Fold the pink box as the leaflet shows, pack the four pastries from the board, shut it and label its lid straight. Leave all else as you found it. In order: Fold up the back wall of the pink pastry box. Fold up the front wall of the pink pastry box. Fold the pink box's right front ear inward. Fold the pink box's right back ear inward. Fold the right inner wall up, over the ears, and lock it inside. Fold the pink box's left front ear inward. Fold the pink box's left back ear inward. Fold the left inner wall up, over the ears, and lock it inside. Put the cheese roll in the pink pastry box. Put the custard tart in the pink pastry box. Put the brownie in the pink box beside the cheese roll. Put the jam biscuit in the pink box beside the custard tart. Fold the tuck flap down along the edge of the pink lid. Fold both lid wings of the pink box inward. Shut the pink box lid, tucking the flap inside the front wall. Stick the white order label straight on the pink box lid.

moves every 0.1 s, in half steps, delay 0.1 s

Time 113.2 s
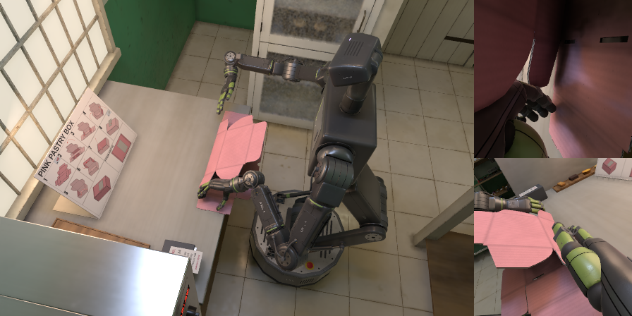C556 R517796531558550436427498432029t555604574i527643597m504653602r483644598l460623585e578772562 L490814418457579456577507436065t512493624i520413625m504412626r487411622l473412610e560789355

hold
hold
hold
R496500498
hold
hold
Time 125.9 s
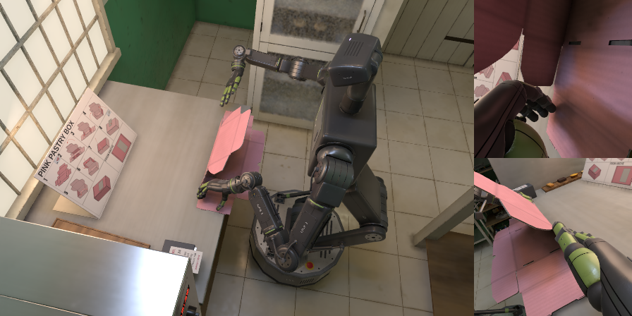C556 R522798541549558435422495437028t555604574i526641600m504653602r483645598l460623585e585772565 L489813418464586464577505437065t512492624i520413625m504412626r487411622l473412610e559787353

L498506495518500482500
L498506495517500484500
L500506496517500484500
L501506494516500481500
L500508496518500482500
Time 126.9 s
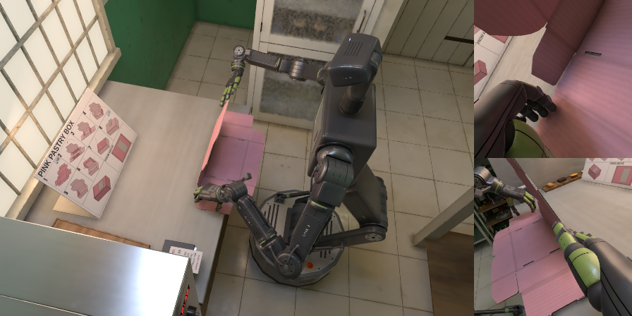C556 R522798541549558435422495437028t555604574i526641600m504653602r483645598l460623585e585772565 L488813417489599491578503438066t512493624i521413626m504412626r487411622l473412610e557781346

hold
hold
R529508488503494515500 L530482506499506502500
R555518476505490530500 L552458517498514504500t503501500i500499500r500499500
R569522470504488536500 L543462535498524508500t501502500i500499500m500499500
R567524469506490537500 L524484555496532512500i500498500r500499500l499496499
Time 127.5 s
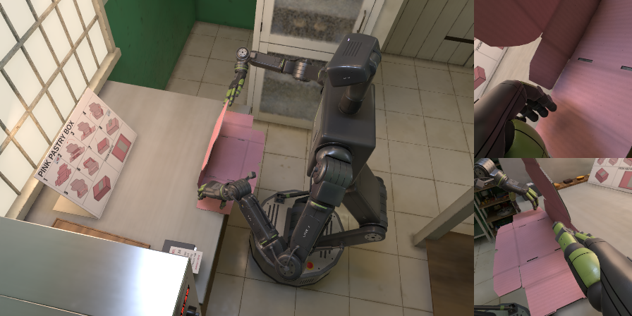C556 R529801538543566438427486433028t555604574i526641600m504653602r483645598l460623585e598775566 L495808420486599491573504432067t515494624i521412626m504412626r487411622l473412610e558780345

R562528462505490534500 L512496564496536512500i500499500
R559530454504490536500 L509500565496536512500
R558532444502492537500 L510500564496536512500
R559532433500492536500 L513498563496536512500
R559534427500492536500 L513498563496536512500
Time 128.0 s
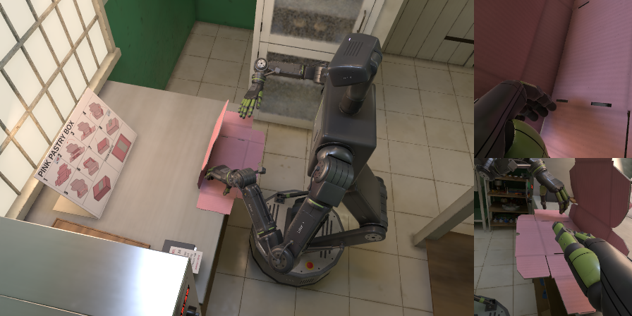C556 R545810526522580444442465427028t555604574i526641600m504653602r483645598l460623585e621780562 L498808437473596493546507411069t515495624i521411626m504411626r487411622l472408608e551783354

R557536423500494536500 L513500563498536513500
R555538423500494536500 L511500562498536513500
R554538424500494536500 L511500562496536512500
R555538423500494536500 L510502564496536512500
R552542423498494535500 L506506559496534512500
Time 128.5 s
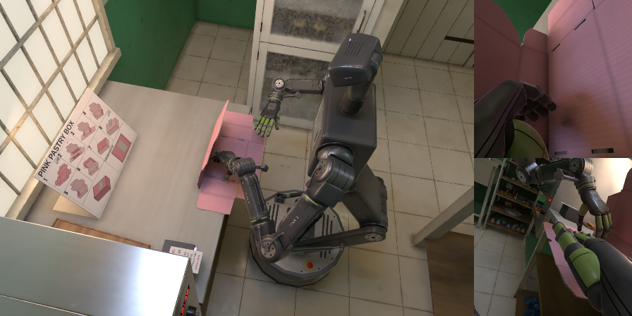C556 R559821505496584445461448424028t555604574i526641600m504653602r483645598l460623585e642785547 L501808455460592501512506401069t515495624i521411626m504411626r487410622l472408608e543785363

R539554423494496530500 L496518543498524508500
R525566425487500525500 L487530525500514504500
R508576428483504516500 L485534512
R491578433479504510500 L485530503
R468566443481504506500 L489520499
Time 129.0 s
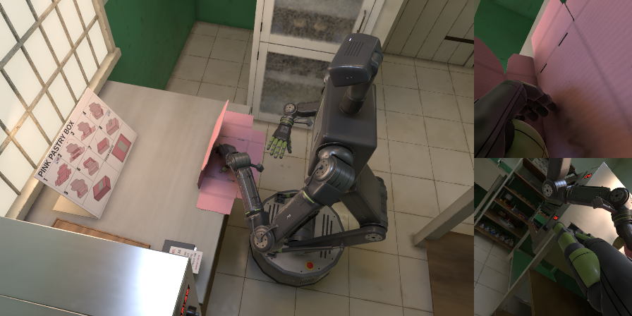C556 R566838484477574437475433430028t555604574i526641600m504653602r483645598l460623585e646793527 L499813465456589507496505400071t513497624i521411626m504411626r487410622l472408608e541785369

R443550453487504504500 L493520496
R420522468492502498500 Lt504498501
R414494483496500489500
R445470493497500479500 Lt505497501i501499500
R485458495494500468500
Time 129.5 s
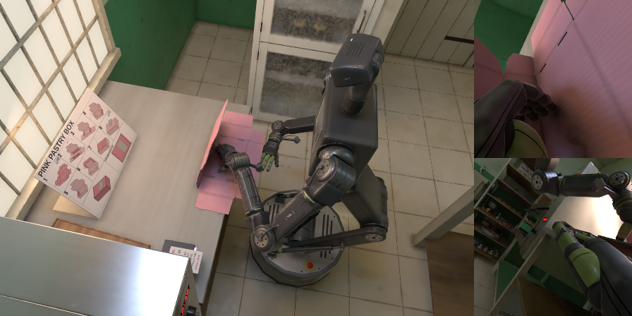C556 R549844474478568430472427438028t555604574i526641600m504653602r483645598l460623585e630801522 L498813465455589506496505400071t512498624i521411626m504411626r487410622l472408608e540785369

R509456496492500462500 Lt506496501
R513458497492502462500
R511458496491502464500
R511460496491500464500m500502497 Lt505498500i501500500
R511460496492500462500m500503496 Lt503494500i500503500m500501499
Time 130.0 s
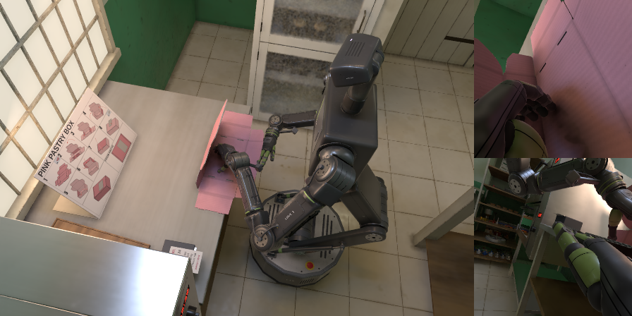C556 R552833473501567425448437443027t555604574i526641600m504651605r483645598l460623585e633799527 L498813465455589506496505400071t513497624i521411625m504411626r487410622l472408608e540785369

R508460497492500462500m500504495 Lt503490500i500505500m500502499
R504460497491500464500e497490528 Lt503489501
R501460498491500464500 Lt503491501i501504500
R499460502491500464500 Lt504493501i501503501m500500501
R497460501491500464500m501504496 Lt504495501i501502501m500499501
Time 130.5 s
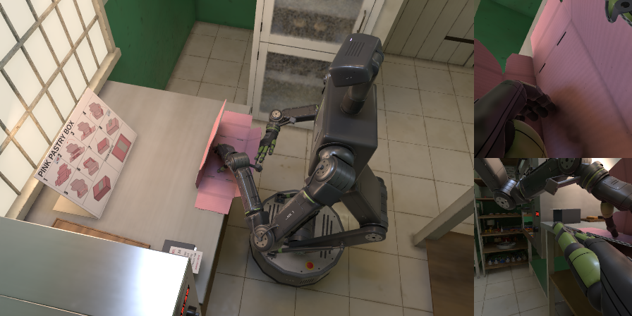C556 R556822472523556421428455447027t555604574i526641600m503652603r483645598l460623585e632796534 L498814465455589506496505400069t511496624i520411625m504413625r487410622l472408608e540785369

R493460501494500463500 Lt504496500
R490460502494500463500m502504495 Lt504497501i502501500m500499500
R487462503491502464500
R486462502491502464500
R482464504491502464500 Lt505498500
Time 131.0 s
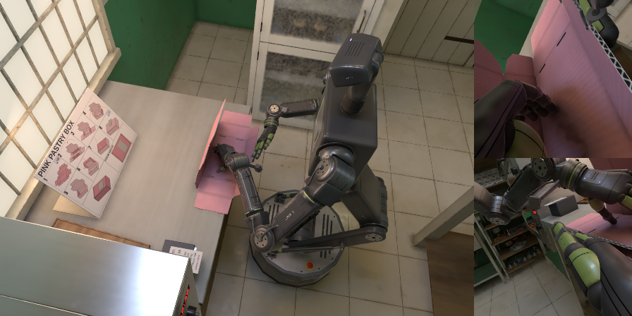C556 R555811472540539417416479449027t555604574i526641600m504653603r483645598l460623585e627795540 L498814465455589507496505400069t510496624i519411625m504412626r487410622l472408608e541785369

R478464504491502464500m501504495 Lt505494500i501502500
R475466505491502464500m501504494 Lt505492500i501503500m500501499
R474468507491502464500 Lt505494501m500501500
R472472506494500463500 Lt505495501i502502500
R470472507494502463500m499503496 Lt505496501m500499500
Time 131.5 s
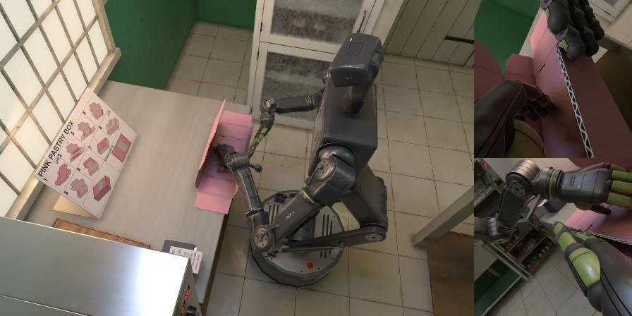C556 R551801473550516415414504450028t555604574i526641600m506654601r483645598l460623585e620795544 L498814465455589507496505400069t510496624i519411625m504412625r487410622l472408608e541785369

R468474511492502462500 Lt505497501
R467478512492502462500m498503497 Lt505498501i502501501
R465480516492502462500m498503497
R465482520492502462500
R464486527494504463500m497504495
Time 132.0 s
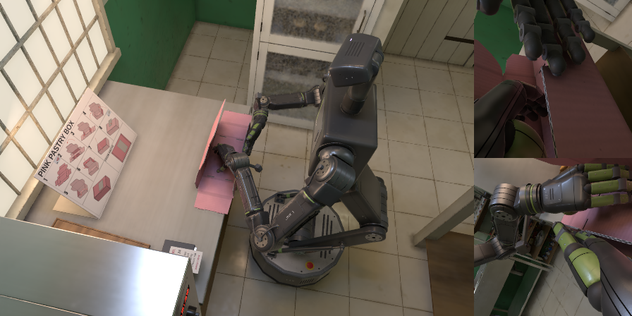C556 R544793475552491415420530448028t555604574i526641600m505653602r483645598l460623585e611794546 L498814465455589507496506400069t510496624i519411626m504411625r487410622l472408608e541785369

R463488533494504463500 Lt505496500i502502500
R464490536494504463500 Lt505494500m500501500
R464492536495504462500 Lt505493500i501503500
R462496535495504462500 Lt505495501i501502500
R461500532497504462500m501504495 Lt505496501
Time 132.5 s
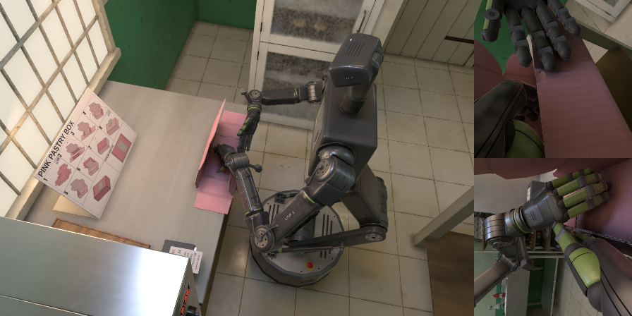C556 R535788483544468416434552446028t555604574i526641600m503653602r483645598l460623585e605792550 L498814465455589507496506400069t510496624i519411625m504412625r487410622l472408608e541785369

R460502529497506462500 Lt505497501i502501500m500499500
R458504526498506463500
R458508521498506463500 Lt505498500
R461510519500508464500m501505494
R473512513503506477500m501507492
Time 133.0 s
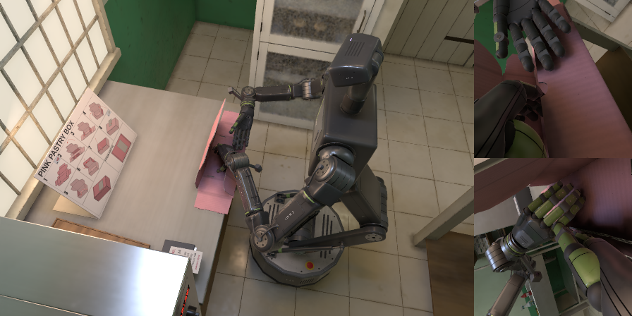C556 R525787489528451417455569444026t555604574i526641600m503650605r483645598l460623585e599790551 L498814465455589507496505400070t510496624i520411625m504411625r487410622l472408608e541785369

R486512511m502507492 Lt505498501
R491510509504504500500
Ri500502497m502509489
Ri500503496m502510488 Lt505499501
Rm503511487 Li501500500
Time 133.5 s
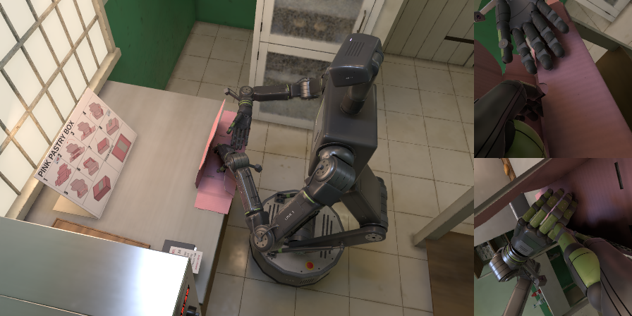C556 R523787490524449417459572444025t555604574i526641600m503649608r483645598l460623585e598789551 L498814465455589507496505400070t510496624i519411625m504411625r487410622l472408608e541785369

Rm503511486
Rm503512485
Rm503512484
Rm503512483
hold
Rm504512482
Rm504512482
Rm504513481
Rm504513480
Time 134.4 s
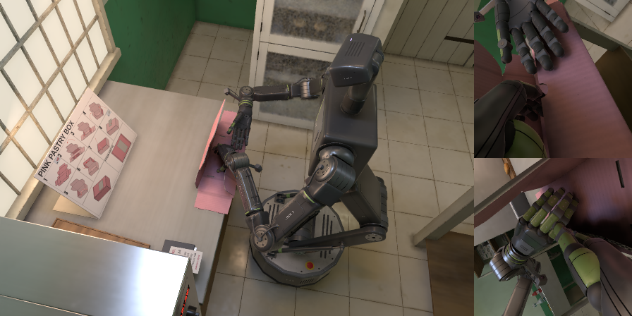C556 R523787490524448418460572443026t555604574i526641600m504650606r483645598l460623585e598790551 L498814465455589506496505400070t510496624i519411625m504411625r487410622l472408608e540785369

Rm504513480
Rm504512481
Rm504511482
Rm504510483
hold
Rm504510484 L500516496
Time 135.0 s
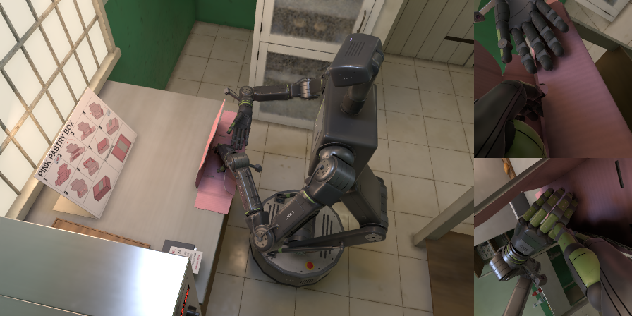C556 R523786490524449418459572443026t555604574i526641600m506650604r483645598l460623585e598789551 L498814465455589506496505400070t510496624i519411625m504411625r487410622l472408608e540785369

R493514505m502511483
Rm501513481
hold
Rm500511485
Rm500514480
Rm499511485
Rm499513481
Rm499511486
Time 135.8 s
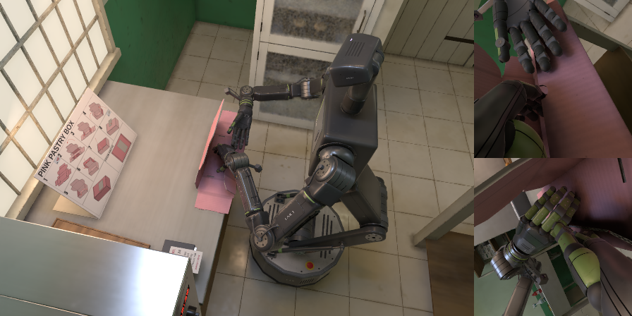C556 R524786490524448418459571443027t555604574i526641600m506652602r483645598l460623585e598789551 L498814465455589507496505400069t510495624i519410625m504411625r487410622l472408608e540785369

Rm499513482
Rm498512483
Rm498511485
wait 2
Rm498510486
hold
Rm498511485
hold
Rm498510486
